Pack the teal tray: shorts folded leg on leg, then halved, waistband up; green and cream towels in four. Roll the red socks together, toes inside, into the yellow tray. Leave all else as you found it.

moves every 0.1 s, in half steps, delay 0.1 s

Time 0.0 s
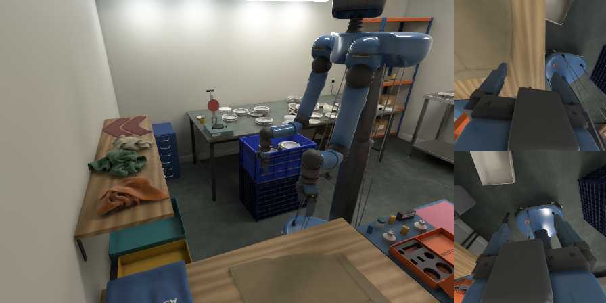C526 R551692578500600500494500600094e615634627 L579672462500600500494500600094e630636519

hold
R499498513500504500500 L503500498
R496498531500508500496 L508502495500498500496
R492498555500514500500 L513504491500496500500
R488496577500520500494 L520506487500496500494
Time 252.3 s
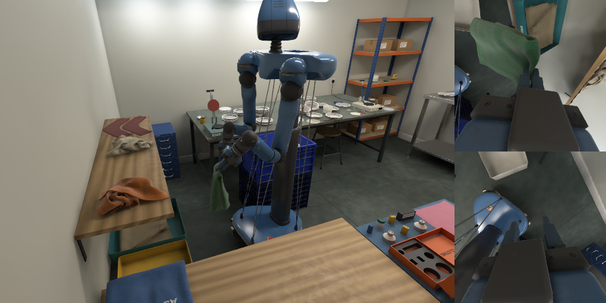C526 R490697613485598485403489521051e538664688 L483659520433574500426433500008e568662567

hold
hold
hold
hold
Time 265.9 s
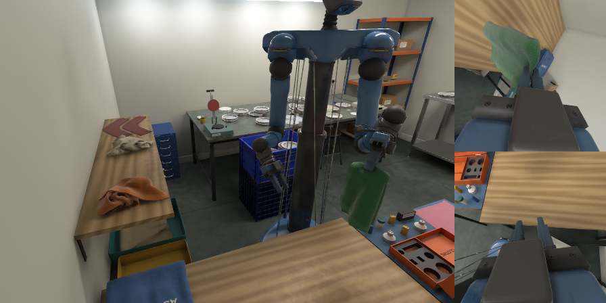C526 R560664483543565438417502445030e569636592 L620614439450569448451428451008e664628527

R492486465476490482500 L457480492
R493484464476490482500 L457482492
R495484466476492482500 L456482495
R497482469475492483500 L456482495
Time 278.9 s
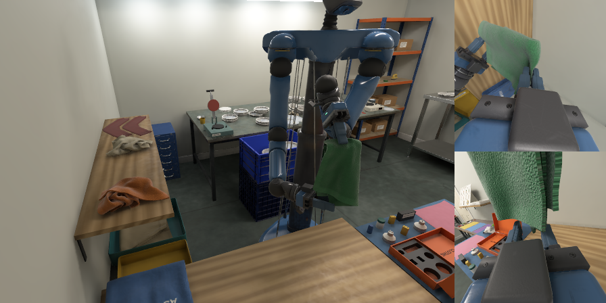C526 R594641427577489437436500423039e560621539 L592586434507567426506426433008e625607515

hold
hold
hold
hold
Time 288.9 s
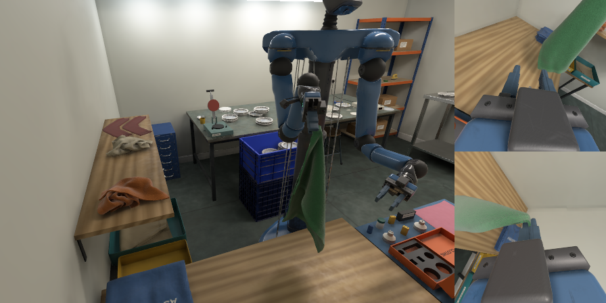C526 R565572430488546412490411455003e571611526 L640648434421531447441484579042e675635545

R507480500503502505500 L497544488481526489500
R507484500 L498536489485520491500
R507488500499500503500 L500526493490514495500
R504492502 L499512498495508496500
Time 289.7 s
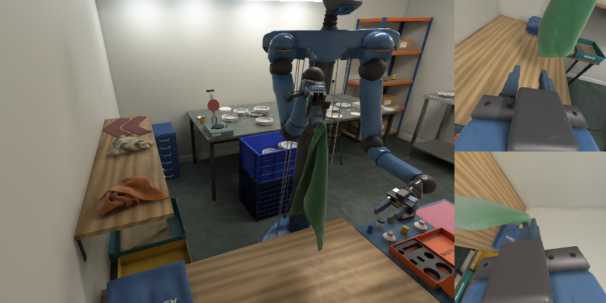C526 R567567430485547413493412454003e573608523 L640657431414531459457500590042e677631534

hold
hold
hold
hold
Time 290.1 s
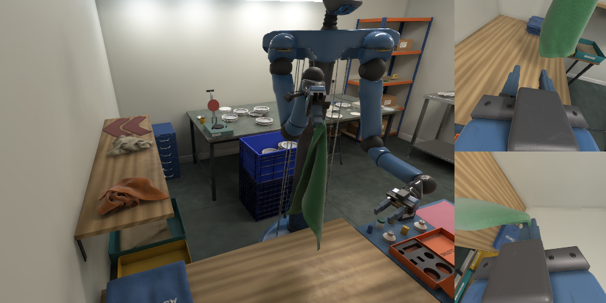C526 R567567430485547413493412454003e573608523 L640657431414531459457500590042e677631534

hold
hold
hold
hold
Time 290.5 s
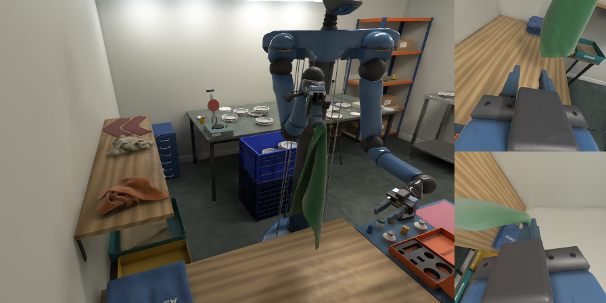C526 R567567430485547413493412454003e573608523 L640657431414531459457500590042e677631534

hold
hold
hold
hold
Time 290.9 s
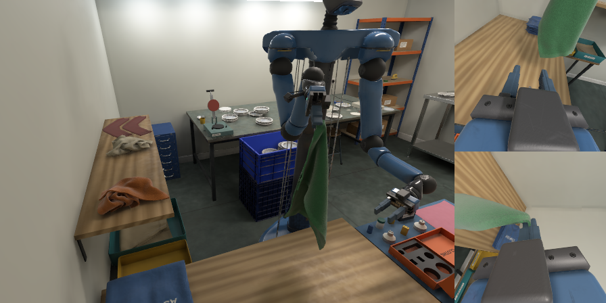C526 R567567430485547413493412454003e573608523 L640657431414531459457500590042e677631534

hold
hold
hold
hold
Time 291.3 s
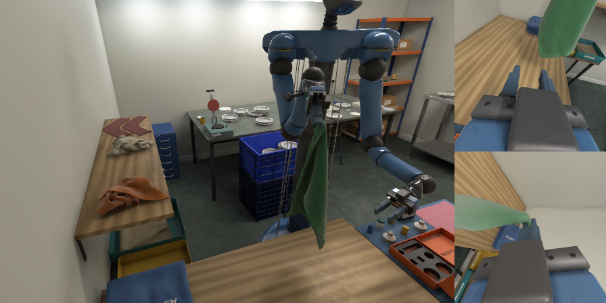C526 R567567430485547413493412454003e573608523 L640657431414531459457500590042e677631534

hold
hold
hold
hold
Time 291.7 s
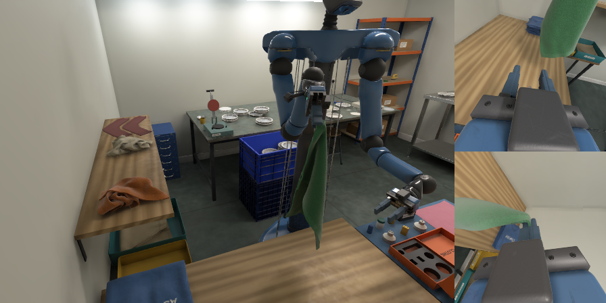C526 R567567430485547413493412454003e573608523 L640657431414531459457500590042e677631534

hold
hold
hold
hold
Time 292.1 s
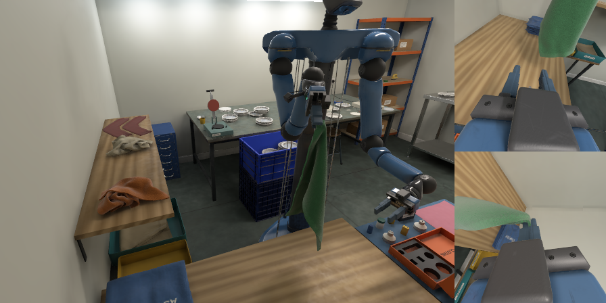C526 R567567430485547413493412454003e573608523 L640657431414531459457500590042e677631534

hold
hold
hold
hold
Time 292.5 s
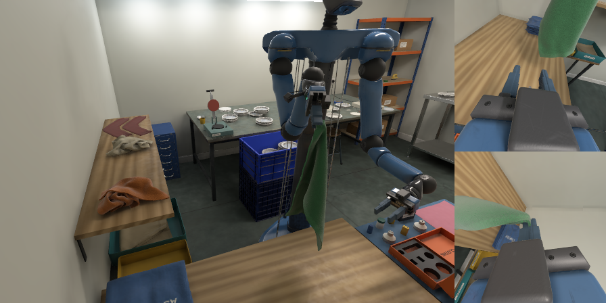C526 R567567430485547413493412454003e573608523 L640657431414531459457500590042e677631534

hold
hold
hold
hold
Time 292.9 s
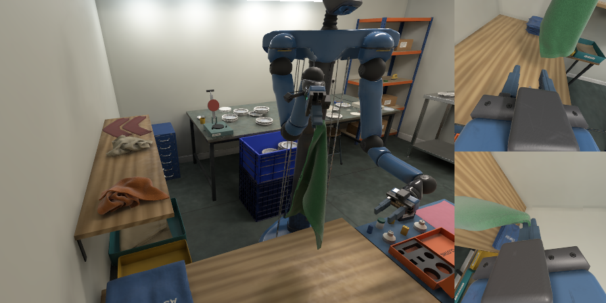C526 R567567430485547413493412454003e573608523 L640657431414531459457500590042e677631534

hold
hold
hold
hold
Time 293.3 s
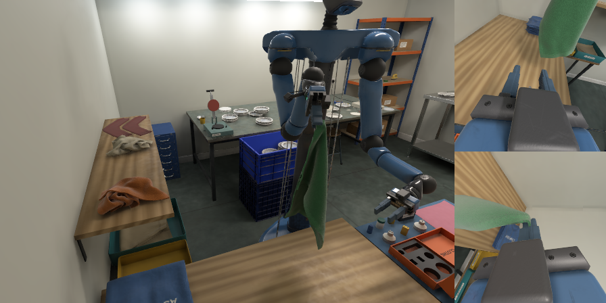C526 R567567430485547413493412454003e573608523 L640657431414531459457500590042e677631534

hold
hold
hold
hold
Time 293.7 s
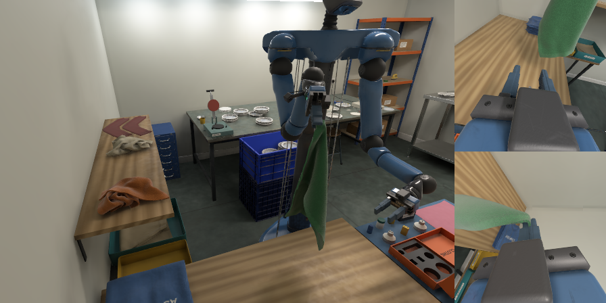C526 R567567430485547413493412454003e573608523 L640657431414531459457500590042e677631534

hold
hold
hold
hold
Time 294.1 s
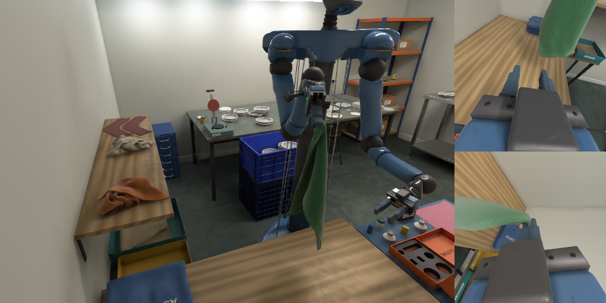C526 R567567430485547413493412454003e573608523 L640657431414531459457500590042e677631534

hold
hold
R501500502501502494500
R501500502500506486500
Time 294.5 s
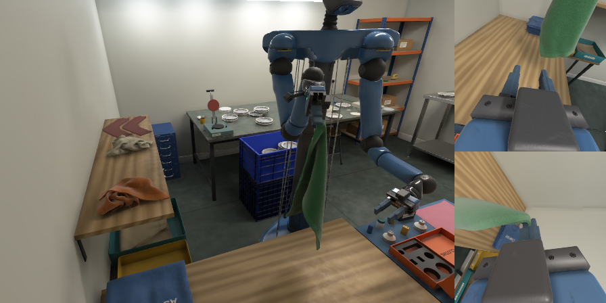C526 R567567430486547413492412454003e573608523 L640657431414531459457500590042e677631534

R498498501499508477500
R498500501499510472500
R501500502499510469500
R501500502501510468500
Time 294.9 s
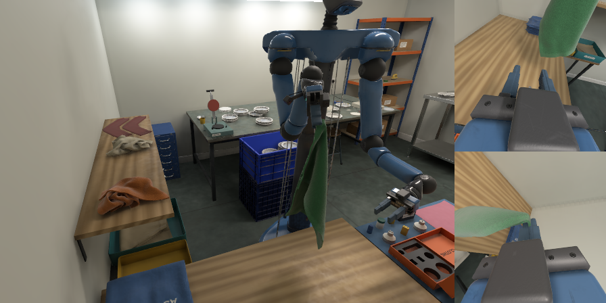C526 R567568430488549414473415455003e572607522 L640657431414531459457500590042e677631534

R498498501500512467500
R498498501498512468500
R501500502498512468500
R501500502498512468500
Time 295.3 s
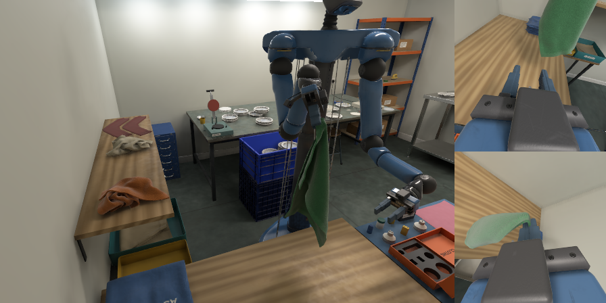C526 R567568430493551414449424458003e570606521 L640657431414531459457500590042e677631534

R500498500499510469500
R500498500501510468500
R498498501500512467500
R500500500498512468500
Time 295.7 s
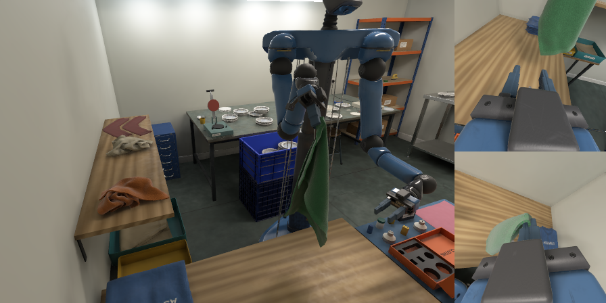C526 R567567430499553415429440464003e568605521 L640657431414531459457500590042e677631534

R501500502499512469500
R499498503499512469500
R500498500501510468500
R500500500504510469500
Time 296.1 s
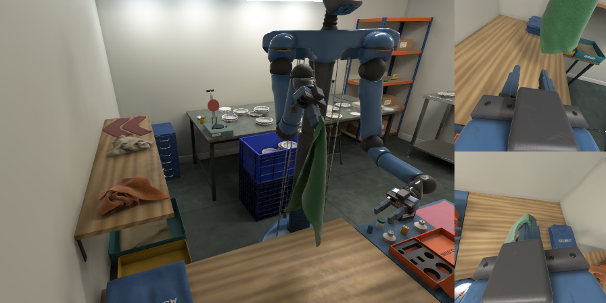C526 R567567430504552415414458471003e567605521 L640657431414531459457500590042e677631534

R501500502507512470500
R501500502507512470500
R498498501506512468500
R498498501506512468500
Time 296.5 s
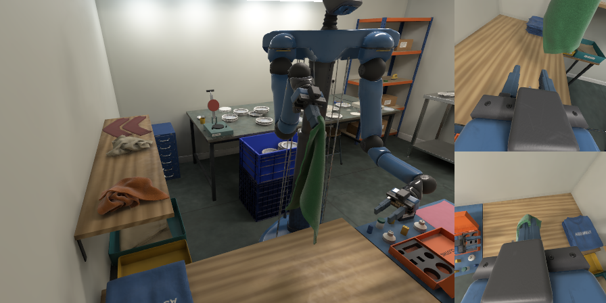C526 R567568430509555417404481477003e565604520 L640657431414531459457500590042e677631534

R500498500507512470500
R501498502505512471500
R501500502504512469500
R500500500506510468500
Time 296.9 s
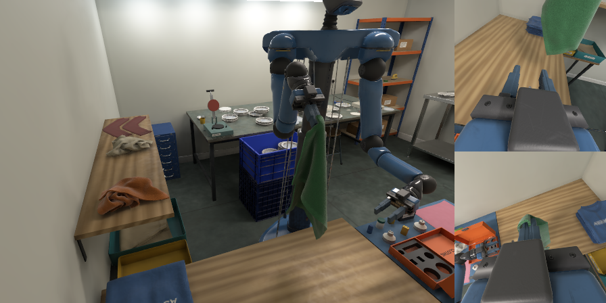C526 R567567430514556418401505486003e563603519 L640657431414531459457500590042e677631534

R500498500507510470500
R499498503507512470500
R499500503506512468500
R500498500506512468500
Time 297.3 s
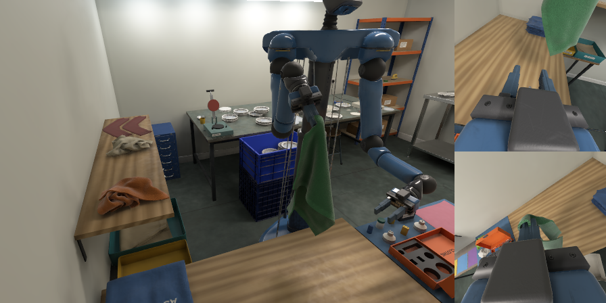C526 R567567430520556420404529496003e560603519 L640657431414531459457500590042e677631534

R500498500508512471500
R500498500510512472500
R501500502510512472500
R501500502512512471500
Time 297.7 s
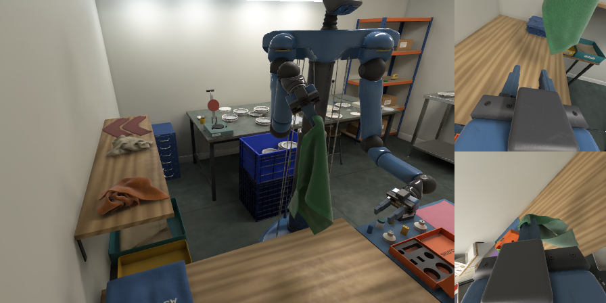C526 R567567430525556421413550507003e558602519 L640657431414531459457500590042e677631534

R498498501512512471500
R498498501512514471500
R501500502512514471500
R501500502512512471500
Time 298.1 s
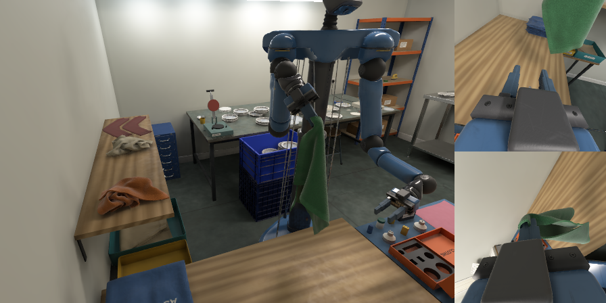C526 R567568430530558424428566521003e557601518 L640657431414531459457500590042e677631534

R500498500512512474500
R500498500512512474500
R500498500512512471500
R501498502512512471500
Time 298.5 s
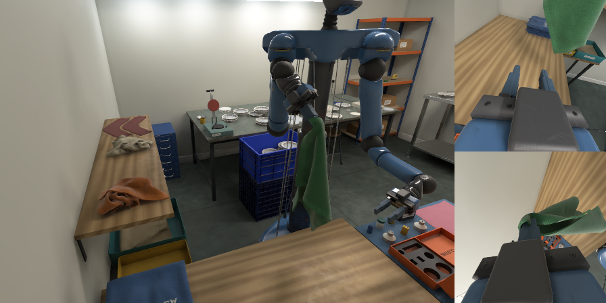C526 R567568430536558427445577534003e555600518 L640657431414531459457500590042e677631534

R501498502512514471500
R500498500513512472500
R500498500509510477500
R498498501506508484500
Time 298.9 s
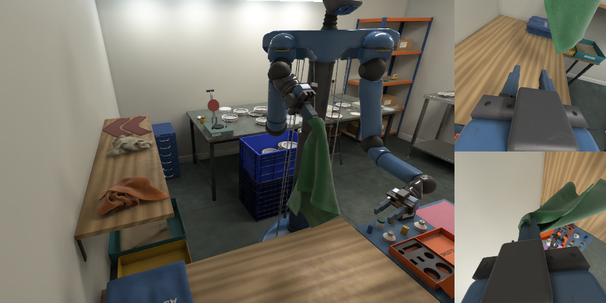C526 R567567430541557429466582546003e553599517 L640657431414531459457500590042e677631534

hold
hold
hold
hold
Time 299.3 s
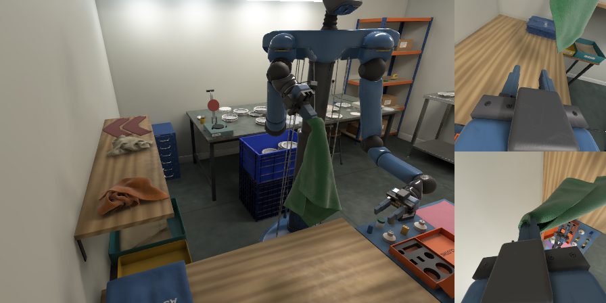C526 R567567430542556429471583548003e552599518 L640657431414531459457500590042e677631534

hold
hold
hold
hold
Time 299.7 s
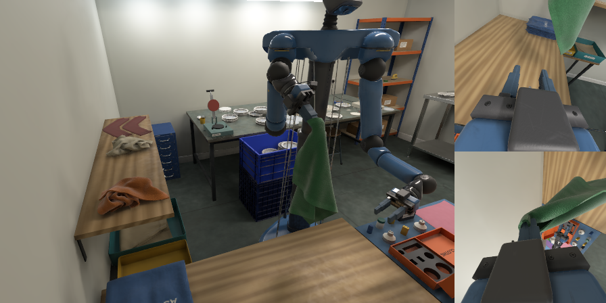C526 R567567430542556429471583548003e552599518 L640657431414531459457500590042e677631534

hold
hold
hold
hold
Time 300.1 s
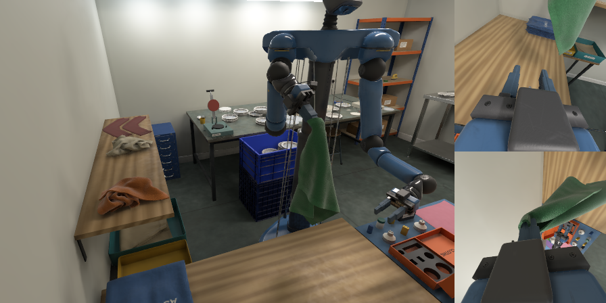C526 R567567430542556429471583548003e552599518 L640657431414531459457500590042e677631534

hold
hold
hold
hold
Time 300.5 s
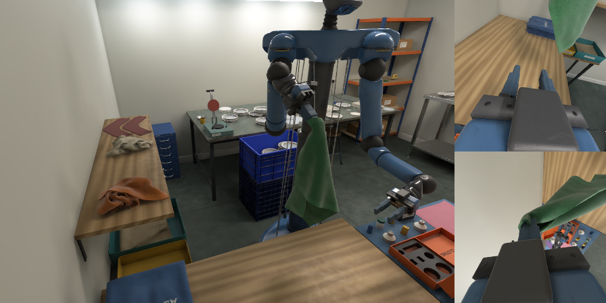C526 R567567430542556429471583548003e552599518 L640657431414531459457500590042e677631534

hold
hold
hold
hold
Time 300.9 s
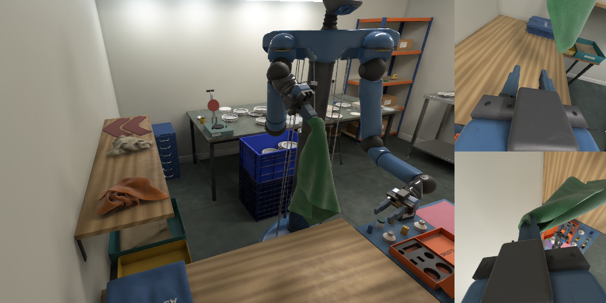C526 R567567430542556429471583548003e552599518 L640657431414531459457500590042e677631534

hold
hold
hold
hold
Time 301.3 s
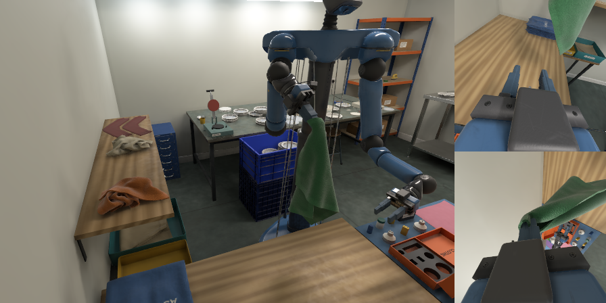C526 R567567430542556429471583548003e552599518 L640657431414531459457500590042e677631534

hold
hold
hold
hold
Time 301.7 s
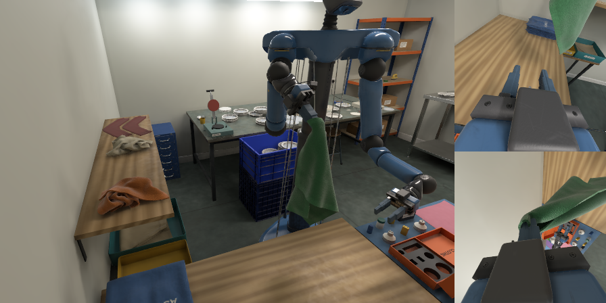C526 R567567430542556429471583548003e552599518 L640657431414531459457500590042e677631534

hold
hold
hold
hold
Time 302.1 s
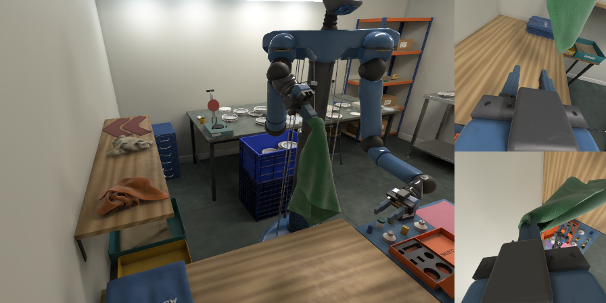C526 R567567430542556429471583548003e552599518 L640657431414531459457500590042e677631534

hold
hold
hold
hold
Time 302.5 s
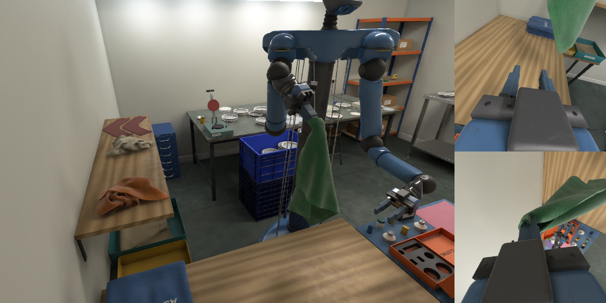C526 R567567430542556429471583548003e552599518 L640657431414531459457500590042e677631534

hold
hold
hold
hold
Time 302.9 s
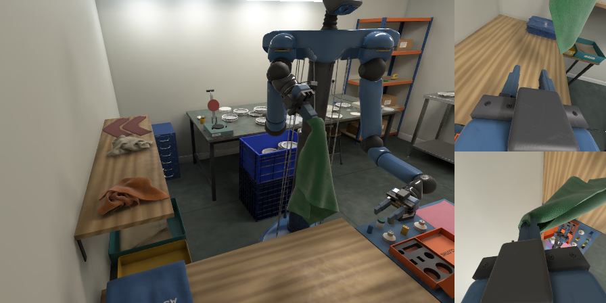C526 R567567430542556429471583548003e552599518 L640657431414531459457500590042e677631534

hold
hold
hold
hold
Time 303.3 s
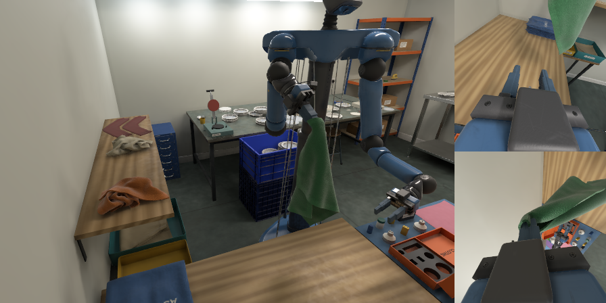C526 R567567430542556429471583548003e552599518 L640657431414531459457500590042e677631534

hold
hold
hold
hold
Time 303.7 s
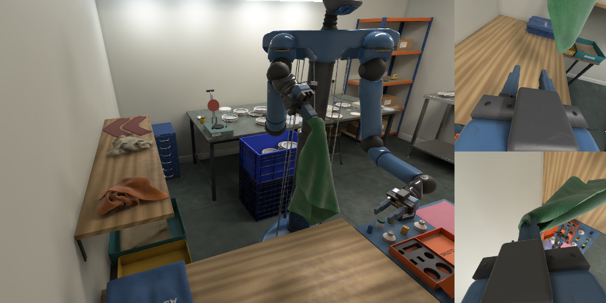C526 R567567430542556429471583548003e552599518 L640657431414531459457500590042e677631534

hold
hold
hold
R501500502499498506500
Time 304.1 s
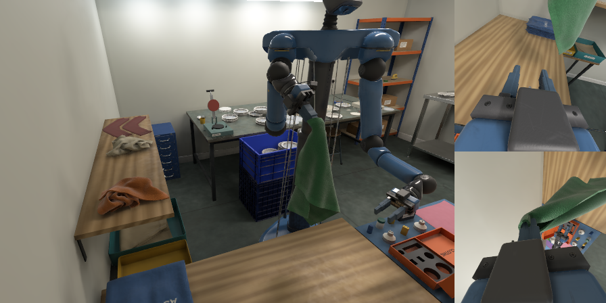C526 R567567430542556429471583548003e552599518 L640657431414531459457500590042e677631534

R502500503494496513500
R502500503491492523500
R502500503490490528500
R505500504489490531500
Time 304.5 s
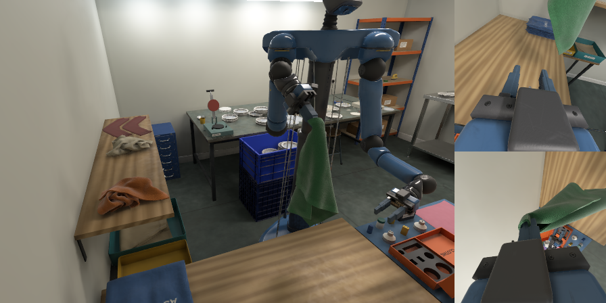C526 R567567430538558428458580542003e554599518 L640657431414531459457500590042e677631534

R505500504488490534500
R502498503487490535500
R502500503487488532500
R502500503487488532500
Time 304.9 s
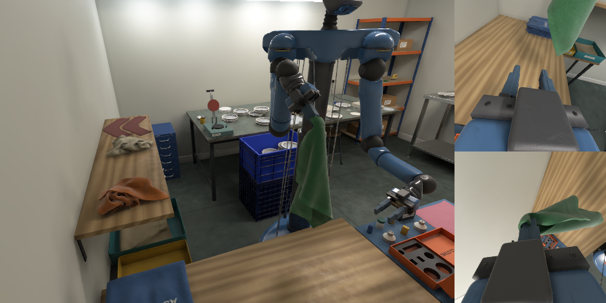C526 R568568431529559425436571531003e557600518 L640657431414531459457500590042e677631534

R502500503488490534500
R504498502488490534500
R504498502487488532500
R504498502487488532500
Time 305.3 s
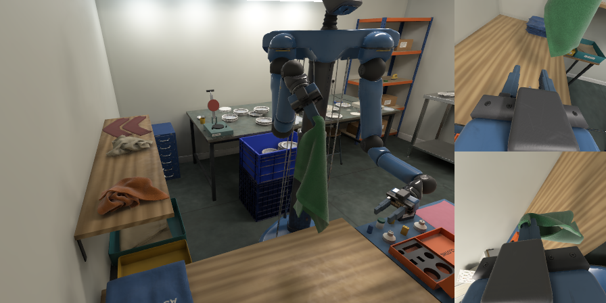C526 R569568431521558421418555519003e560602519 L640657431414531459457500590042e677631534

R504498502487490532500
R504498502487490532500
R502498503488488534500
R502500503494490535500
